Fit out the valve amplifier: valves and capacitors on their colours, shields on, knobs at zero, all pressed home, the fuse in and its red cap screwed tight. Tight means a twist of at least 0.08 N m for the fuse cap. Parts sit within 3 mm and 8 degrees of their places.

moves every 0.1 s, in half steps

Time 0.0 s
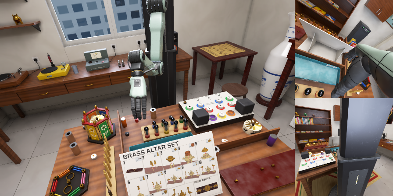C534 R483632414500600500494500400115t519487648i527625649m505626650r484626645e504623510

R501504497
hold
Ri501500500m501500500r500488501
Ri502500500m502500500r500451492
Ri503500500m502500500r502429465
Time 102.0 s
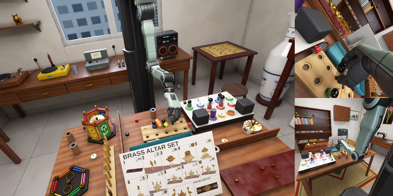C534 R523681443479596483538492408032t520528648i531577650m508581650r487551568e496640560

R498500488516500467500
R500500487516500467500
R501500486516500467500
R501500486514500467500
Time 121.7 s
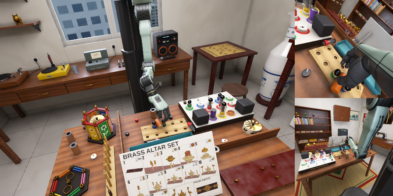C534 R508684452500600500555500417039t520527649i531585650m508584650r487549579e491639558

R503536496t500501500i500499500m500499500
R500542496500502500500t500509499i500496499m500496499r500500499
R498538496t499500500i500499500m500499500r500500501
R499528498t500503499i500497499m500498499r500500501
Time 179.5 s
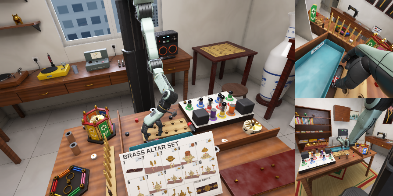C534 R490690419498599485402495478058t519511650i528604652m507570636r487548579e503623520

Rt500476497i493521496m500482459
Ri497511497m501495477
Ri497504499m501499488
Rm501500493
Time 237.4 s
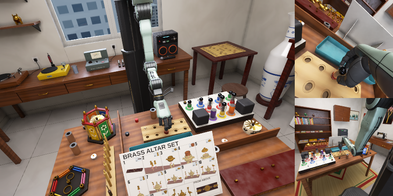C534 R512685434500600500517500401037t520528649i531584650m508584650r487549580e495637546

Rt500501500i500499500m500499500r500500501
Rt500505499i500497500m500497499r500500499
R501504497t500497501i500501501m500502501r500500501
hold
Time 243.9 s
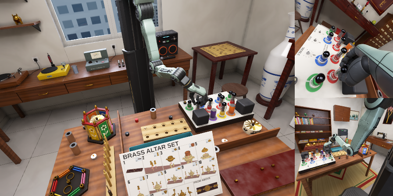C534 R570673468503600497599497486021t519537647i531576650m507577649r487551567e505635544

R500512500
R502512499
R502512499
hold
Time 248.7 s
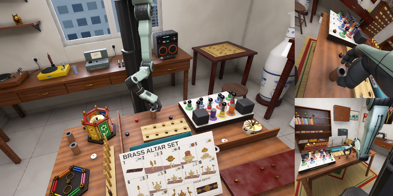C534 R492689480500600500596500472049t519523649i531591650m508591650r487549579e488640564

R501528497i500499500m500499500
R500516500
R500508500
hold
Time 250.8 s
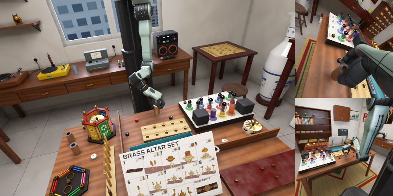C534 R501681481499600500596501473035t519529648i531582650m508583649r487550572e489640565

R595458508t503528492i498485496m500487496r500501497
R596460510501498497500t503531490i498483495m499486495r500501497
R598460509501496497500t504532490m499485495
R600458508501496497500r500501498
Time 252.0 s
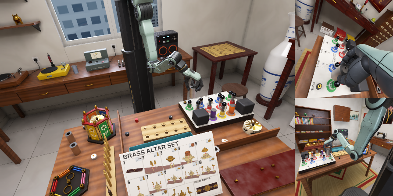C534 R568657490499600500598501480034t519529648i531582650m507582649r487552567e502639557

R606502507500496496500
R606504507
R604502508501498497500
R601500507499496498500
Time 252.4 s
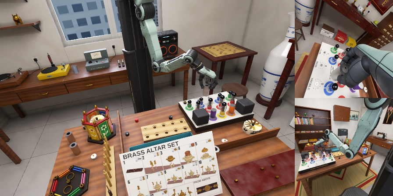C534 R593657493499600500598501483034t519529648i531582650m507582649r487552567e512636552

R597500508
R590500507500498496500
R575500505500496496500
R554504503
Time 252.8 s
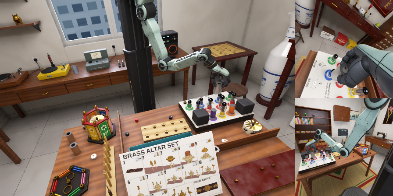C534 R614657496500600500599500486034t519529648i531582650m507582649r487552567e523632547

R530508500
R510506497
hold
hold
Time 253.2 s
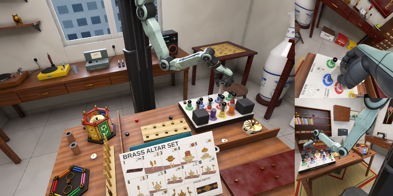C534 R618658496500600500599500486034t519529648i531582650m507582649r487552567e525631547

hold
hold
R499506498
R497510499502500499500
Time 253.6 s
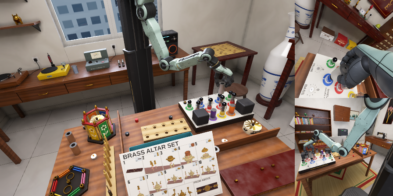C534 R618658496500600500599500486034t519529648i531582650m507582649r487552567e524631547

R496520500
R495532498
R497548499
R499556498
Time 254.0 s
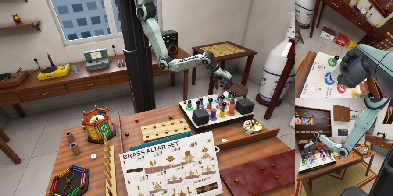C534 R618665496501600501599499486034t519529648i531582650m507582649r487552567e523632548

R499552498
R499542498500500500500
R497534499
R497528499
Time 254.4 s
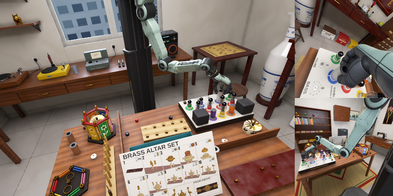C534 R618675496500600501599500486034t519529648i531582650m507582649r487552567e521633549

R497516499
hold
hold
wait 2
R498500496
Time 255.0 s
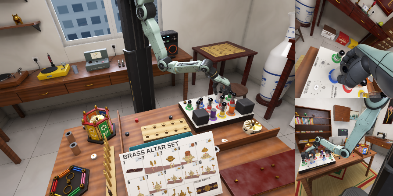C534 R618676496501600501599500486034t519529648i531582650m507582649r487552567e521633550

R496500497
hold
hold
hold
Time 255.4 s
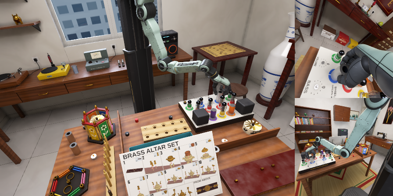C534 R618676496501600500599499486034t519529648i531582650m507582649r487552567e521633550

R499516498t505542483i497477492m500481492
R499530498t505545482i497475492m500479492
R497530499t506546481i497474491m500478491
R496536500
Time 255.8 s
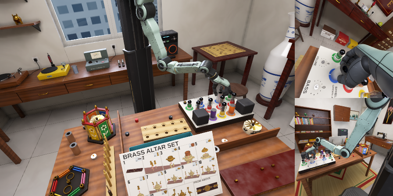C534 R618678496502600500599498486033t519530648i532581650m509582649r487552567e521633550

R497540499t506546481i496476492
R498542501
R498544501
hold
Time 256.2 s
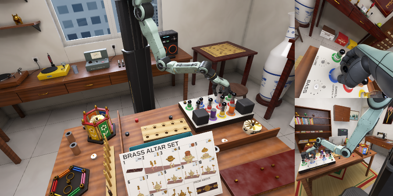C534 R617678496503600500599497486033t519530648i531581649m509582649r487552567e522633550

R501530502
R503518501
R503512501
R500510500
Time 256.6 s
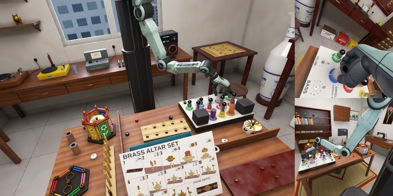C534 R618678496501600500599499486033t519529648i531581650m509582649r487552567e523633549

R497508499
hold
hold
hold
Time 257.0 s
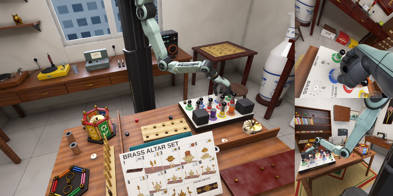C534 R618678496500600500599500486033t519529648i531581650m509582649r487552567e521633550

R493506499t503525493i498488497m499489496
R495504498t500499500i500499500m500499500
Ri500501500m501500500
R497502499m500501500
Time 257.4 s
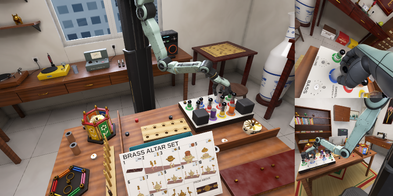C534 R618678496501600500599499486038t518526649i531582650m509583649r487552567e521633550

R499498498t500501500i500501500m500501500
R503494496t500500499i500501500m500501500
R504484498t500496500i500505500m500504500r500500501
R502474499t501493500i499508500m500508500r500498506
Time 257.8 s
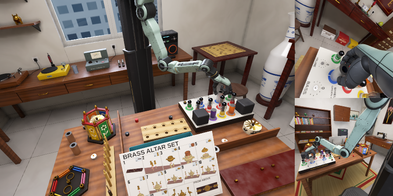C534 R618675496501600500599499486043t518524648i531586650m509586649r487551567e521633550

R499470498t501495500r500497508
R496472497t501499500i500502500m499503500r500497508
R496484497i500499500m499499501r500499507
Rt500502500
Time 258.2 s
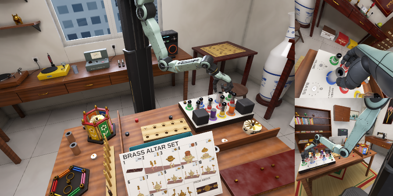C534 R618670496501600500599499486050t519522648i531590650m508591650r487548577e522632549

Rm500498500r500500503
Rm500499500
R499502498r500500501
hold
Rt500503500i500497500m500497500
Rt500506500i500493500m500493500
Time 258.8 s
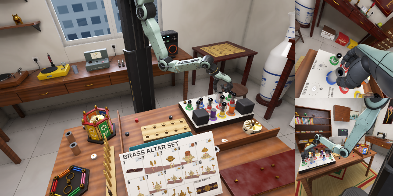C534 R618670496501600501599500486045t519524649i531588650m508588650r487548580e522632549

Rt500510500i500490500m500490500
Rt500511500i500489500m500489500
Rt500510500i500493500m500495500
Rt500504500i500495500m500495500
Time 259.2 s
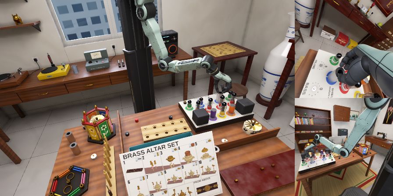C534 R618670496501600501599500486024t519535649i531577650m508577650r487548580e522632549

Rt500503500i500496500m500496500
Rt500503500
Rt501508498i499495499m500496498r500500499
Rt499500500i500499500m500499500r500500501
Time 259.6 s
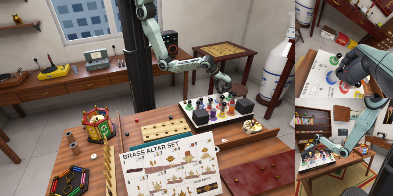C534 R618670496501600501599500486013t520541648i530572650m508573649r487548579e522632549

R497504499498500501500t499500500r500500501
R493508499t499498501r500500501
R493514499i500501500
R495518498
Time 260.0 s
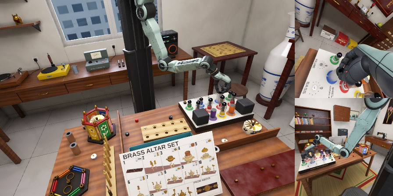C534 R618671496501600499599499486015t519539649i531572650m508573650r487548580e522633549

R496528497
R496542497
R497550499t501500500
R497556499i500502501
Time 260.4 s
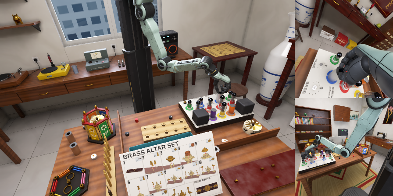C534 R618671496502600499599498486015t519540648i531573650m508574650r487548580e522632549

R499560498
R499562498t501499501
R502552499
R504536498t501502500i500497500m500496499r500500498
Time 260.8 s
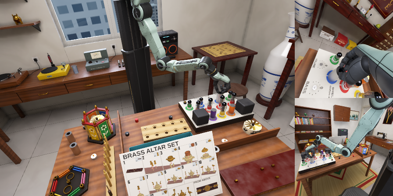C534 R617671496502600499599498486015t519540648i531574650m508574650r487548580e523632549

R502518499t501507498i499495499m500495498r500500496
R499502498t501509498
R496494497t501507498m500499499r500500496
R495492498t500502500i500499500r500500497
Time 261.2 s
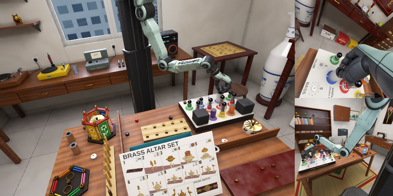C534 R619671496500600500599500486004t520547647i530569649m508570648r487548576e523632549

Rt500493502i501503501m500504502r500500504
Rr500500505
Rt500494501
Rm500501500
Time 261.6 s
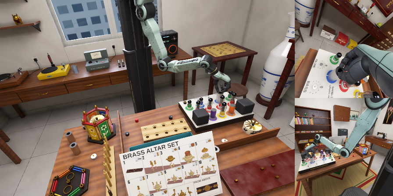C534 R617669496500600500599499486014t520540648i531572650m508573650r487548580e522633549

Ri500501500
hold
R499502498t500498500i500503500m500502500 B500500500
R486494494500504500500t500494500i500506500m500506500
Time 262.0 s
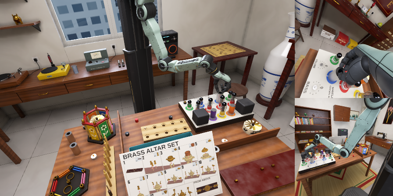C534 R617669496500600499599500486017t520538648i531574650m508574650r487548580e522633549

R468486490500512500500t500491500i500509500m500509500
R441478486502522499500t500489500i500510500m500511500
R421478483502528499500t500489500i500511500m500511500
R409480482500532500500t500488500i500511500m500511500
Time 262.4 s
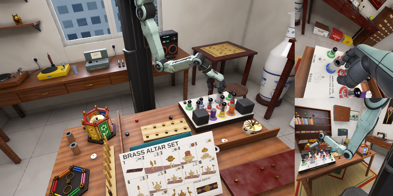C534 R603664493501600500595499468042t519526648i531587650m508587650r487548580e515636553

R406480480500536500500i500508500
R403482479501538502500
R400482478501538502500
R400480478501536502500
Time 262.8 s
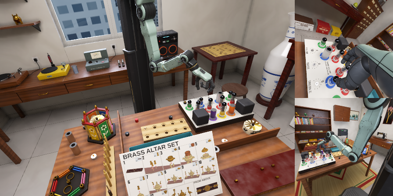C534 R582659489501600500582499443055t519519648i531593650m508593650r487548580e504639561

R402480477501536502500
R405482478501538502500
R403482479499538503500
R400482478499536503500
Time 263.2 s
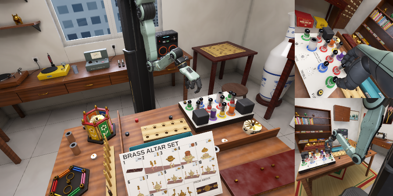C534 R561654485501600499562499422055t519519648i531593650m508593650r487548580e497640567

R402480477501536502500
R402480477502538504500
R402482477502538504500
R402482477501536502500
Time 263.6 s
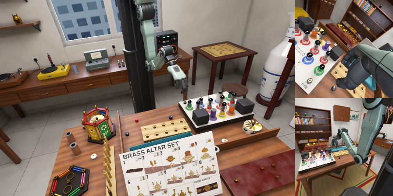C534 R539649481501600500538499407055t519519648i531593650m508593650r487548580e494641571

R402482477501536502500
R404480476501538502500
R404482476501538502500
R404482476500536504500
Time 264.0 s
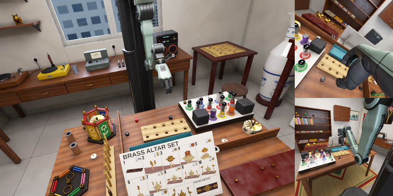C534 R517644477502600500510500401055t519519648i531593650m508593650r487548580e493641571

R405482475500536504500
R408482476501538502500
R408482476501538502500
R410480475502536504500
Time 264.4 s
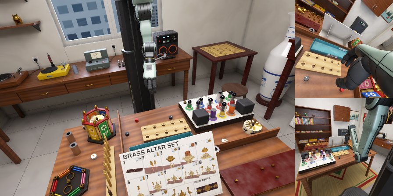C534 R495639472502600500482500402055t519519648i531593650m508593650r487548580e492640566

R411482477502536504500
R413482476500538504500
R411480477499538503500
R408480476501536502500
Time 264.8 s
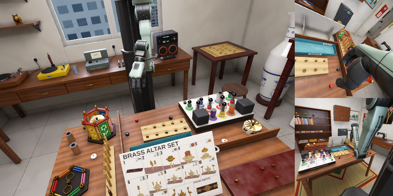C534 R475634468501600499455500411055t519519648i531593650m508593650r487548580e490639557

R401480476501536502500
R399480476501538502500
R401480476501538502500
R404480476501538502500
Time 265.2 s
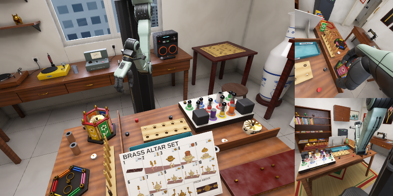C534 R452629464501600500431501427055t519519648i531593650m508593650r487548580e485636545

R406480477499536503500
R406480477500536504500
R405480478502538504500
R402480477501538502500
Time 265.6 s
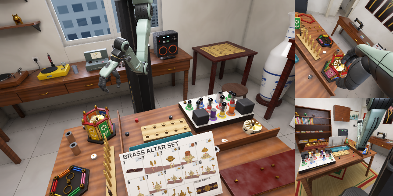C534 R431624460501600500414501450055t519519648i531593650m508593650r487548580e477630533

R401480476501536502500
R404480476499536503500
R406480477499536503500
R409480478501536502500
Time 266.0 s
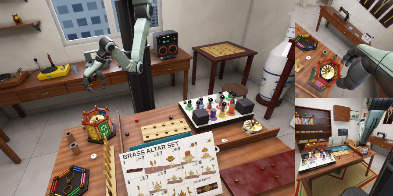C534 R410619455501600500403501475055t519519648i531593650m508593650r487548580e467622523

R419482480501532502500
R440488484499522503500
R465494489499514503500
R487498493
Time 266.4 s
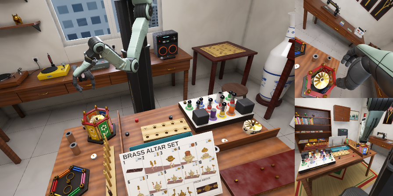C534 R398616453501600500400501491055t519519648i531593650m508593650r487548580e460615516

R498500496
hold
hold
hold
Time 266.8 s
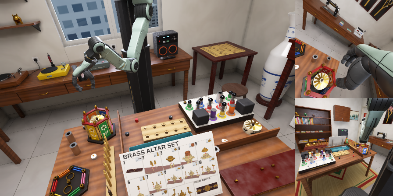C534 R398616453500600500400500491055t519519648i531593650m508593650r487548580e460615516

hold
R504504495
R504506495
hold
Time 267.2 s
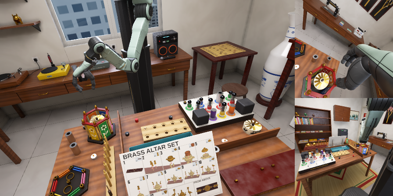C534 R399616453500600500400500491055t519519648i531593650m508593650r487548580e460615516

hold
hold
B501500503
B504500509
B507500516
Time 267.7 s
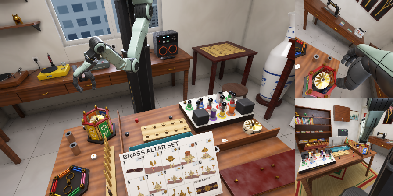C534 R400616451500600500401500489055t519519648i531593650m508593650r487548580e462615515

B510500524
R504502495 B514500531
R504502495 B517501538
B519501544
